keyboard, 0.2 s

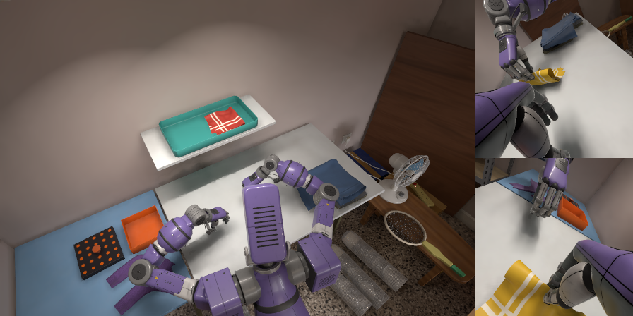R 26 1245 876, -4 100 -1, -96 -4 -28, 0, tips 15 38 126, 20 53 126, 5 51 128, -12 47 122. L -123 1234 695, -1 100 0, -71 0 -70, 48, tips 15 -15 125, 21 -78 125, 4 -78 125, -13 -79 122. Base. Camera 1329, -3 74 67, 100 3 0

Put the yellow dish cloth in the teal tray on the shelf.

R> d4 r8 w1 L> x1
